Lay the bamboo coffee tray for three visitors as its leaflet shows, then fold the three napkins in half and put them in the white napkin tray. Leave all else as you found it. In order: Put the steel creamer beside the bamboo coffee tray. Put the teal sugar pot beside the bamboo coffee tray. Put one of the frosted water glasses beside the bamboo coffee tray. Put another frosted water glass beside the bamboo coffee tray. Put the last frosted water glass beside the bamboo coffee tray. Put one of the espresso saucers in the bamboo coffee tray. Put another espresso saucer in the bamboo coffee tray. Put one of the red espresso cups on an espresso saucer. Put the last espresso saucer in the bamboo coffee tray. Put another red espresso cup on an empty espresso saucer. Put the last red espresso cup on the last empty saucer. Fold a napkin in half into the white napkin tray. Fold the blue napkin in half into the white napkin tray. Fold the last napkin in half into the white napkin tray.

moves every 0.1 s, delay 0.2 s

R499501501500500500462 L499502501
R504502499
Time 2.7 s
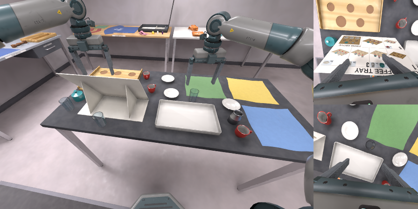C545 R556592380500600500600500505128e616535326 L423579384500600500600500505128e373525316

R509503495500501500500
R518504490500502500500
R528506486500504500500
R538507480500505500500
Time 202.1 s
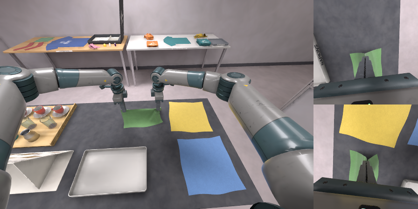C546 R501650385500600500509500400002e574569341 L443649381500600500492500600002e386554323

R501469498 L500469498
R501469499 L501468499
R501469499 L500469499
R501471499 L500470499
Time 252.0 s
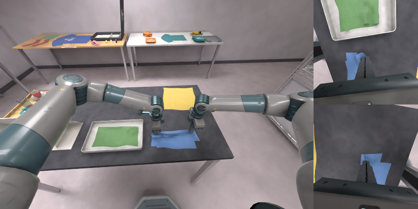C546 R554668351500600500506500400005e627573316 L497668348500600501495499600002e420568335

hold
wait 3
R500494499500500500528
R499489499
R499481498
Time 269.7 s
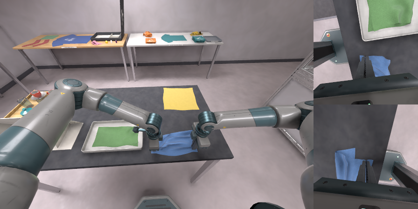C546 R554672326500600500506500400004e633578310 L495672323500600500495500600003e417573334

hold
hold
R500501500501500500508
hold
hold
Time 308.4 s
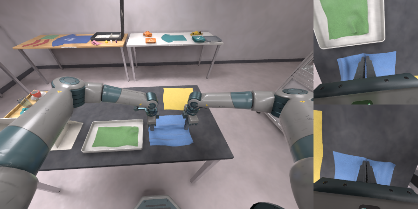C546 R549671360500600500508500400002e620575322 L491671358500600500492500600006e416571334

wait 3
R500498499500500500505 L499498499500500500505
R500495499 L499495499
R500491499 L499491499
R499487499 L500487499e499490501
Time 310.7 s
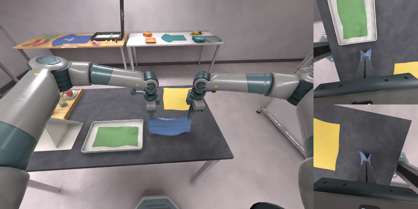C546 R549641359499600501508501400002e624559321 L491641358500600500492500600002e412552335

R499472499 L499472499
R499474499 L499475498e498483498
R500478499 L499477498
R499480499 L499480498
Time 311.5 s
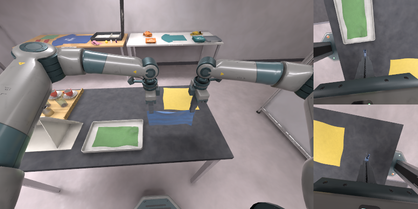C546 R549626360499600500508500400002e625551320 L491626358500600500492500600002e411541334

hold
hold
hold
hold
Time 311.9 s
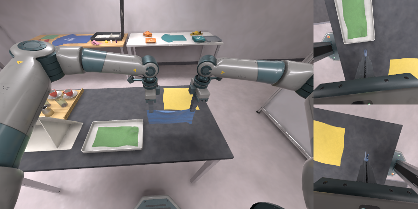C546 R549624360499600500508500400002e625550320 L491624358500600500492500600002e411540333

hold
hold
hold
hold
hold
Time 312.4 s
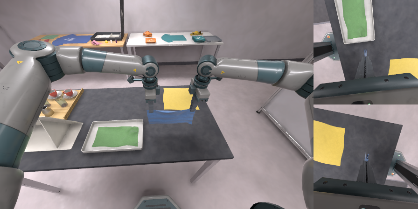C546 R549624360499600500508500400002e625550320 L491624358500600500492500600002e411540333

R493499496 L493499496
R486499494 L486499494
R475499490 L475499490
R466499488 L466499487
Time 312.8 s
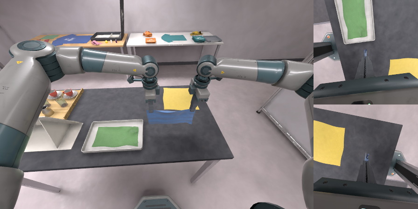C546 R548624359499600500508500400002e624550320 L490624357500600500492500600002e411540333

R459499485e471499520 L459500484
R454499483500501500500e466498522 L455500483
R452499482e464496522 L453500482
R452499482e461499522 L452499481500501500500
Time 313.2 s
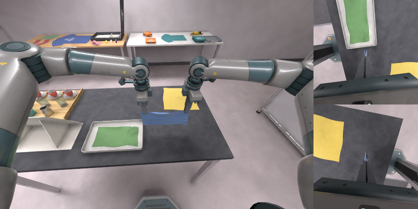C546 R539625356500600500508500400002e619551325 L480625354500600500492500600002e402540330

R452499482 L451499481
R451499482 L451499480
R451499482 L451500480
R451500482 L451500481
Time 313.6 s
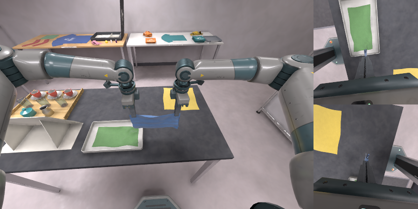C546 R524624351500600500507500400002e608549331 L466624349500600500493500600002e388540324

R452499482 L452500481e459500470
R452500482 L452500481
R452499482500501500500 L452499481
R452499482 L452499481
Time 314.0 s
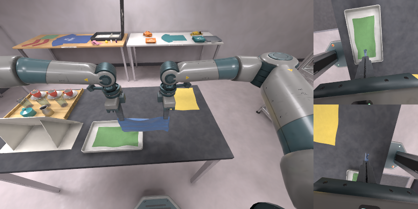C546 R509625346500600500507500400002e595550337 L451625343500600500493500600002e374540315

R452499482e451500511 L452499481
R452500482e452500509 L452500481
R452500482e450498507 L453499481500501501500
R453500481e451500505 L453500481
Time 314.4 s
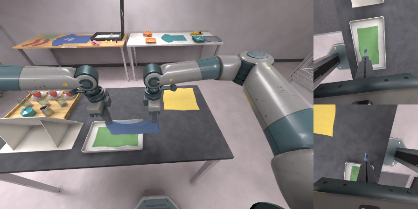C546 R494625340500600500507500400002e580550341 L436625338500600500493500600002e362541304

R453499482e451502503 L453499481e468506456
R453499482500501501500 L453499481e469505454
R453501482 L454500481e472505454
R456505482 L456504481e476509457
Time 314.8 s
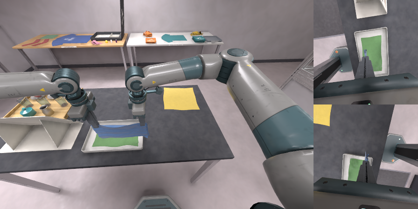C546 R479624335500600500507500400002e565549344 L421625332500600500494500600002e351542290

R466512485 L466512483e482510466
R477519488 L477519487
R489522491 L489522491
R496519494 L497519494
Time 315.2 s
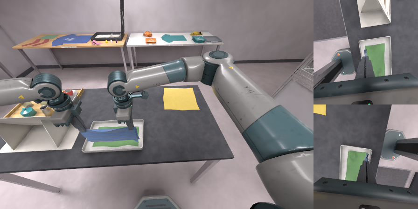C546 R466627331500600500506500400002e551551344 L408627327500600500494500600002e343545276

R500512497 L500512497500501500500
hold
hold
hold
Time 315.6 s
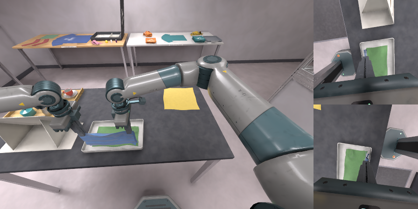C546 R464632329500600500506500400002e547555343 L406632325500600500494500600002e341547274

hold
L502499499
hold
hold
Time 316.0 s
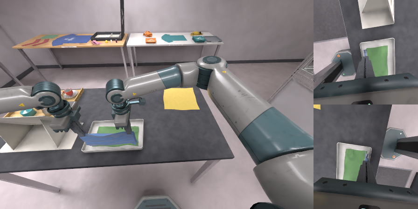C546 R464632329500600500506500400002e547555343 L406633325500600500495500600002e341547273

R502499499 L502499499
R503499499 L503499499
L504499499
hold
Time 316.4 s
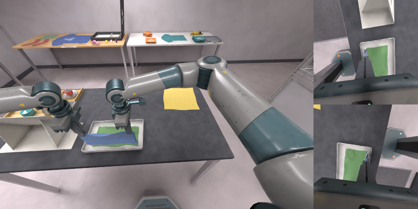C546 R464632329500600500506500400002e547555343 L406633325500600500495500600002e341547273

hold
R502499499
hold
hold
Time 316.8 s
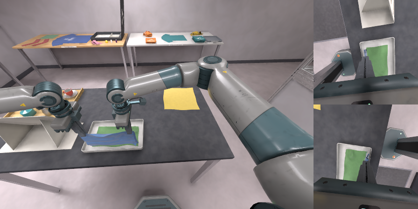C546 R464632329500600500506500400002e548555343 L407633325500600500495500600002e341547274

hold
hold
hold
hold
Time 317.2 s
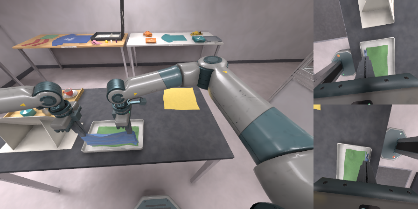C546 R464632329500600500506500400002e548555343 L407633325500600500495500600002e341547274

hold
R501502499 L501501499
R501505499 L501504499
R501509499 L501508499
R501511500 L501511500
R501513503 L501512503
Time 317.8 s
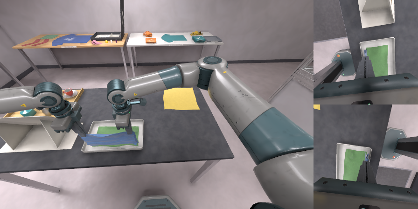C546 R464633329500600500506500400002e548556343 L407634325500600500495500600002e341548274

R501513507499500500500 L501513507499500500500
R500513511 L500513511
R500512514498500500500 L500512514498500500500
R500512515498500500500 L500511515498500500500
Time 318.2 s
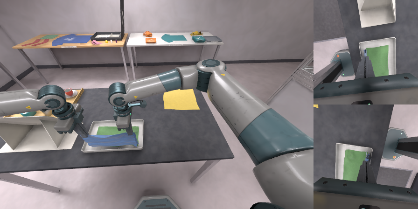C546 R464638330500600499506499400002e548558343 L407638327500600499495501600002e342549276

R500511515498500500500 L500511515498500500500
R500511515498500500500 L500511515498500500500
R500511515498500500500 L500511515498500500500
R500512515498500500500 L500511515498500500500
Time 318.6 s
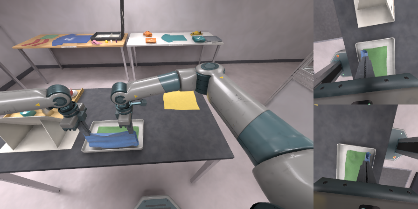C546 R464641335500600497506497400002e548561343 L406642332500600497495503600002e344550280

R500512515497500500500 L500511515497500500500
R500512514497500500500 L500512514497500500500
R501513514496500500500 L501512514496500500500e512503520
R501513513496500500500 L501513513496500500500e512503520
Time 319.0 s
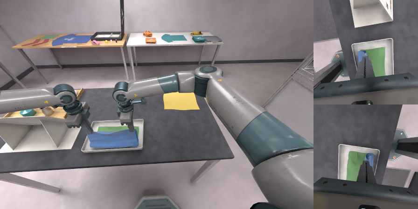C546 R464645340500600494506494400002e548564343 L406646336500600494495506600002e346552284

R501513513496500500500 L500513513496500500500
R500513513496500500500 L500513513496500500500
R500513513496500500500 L500513514496500500500
R500513513496500500500 L500513514496500500500
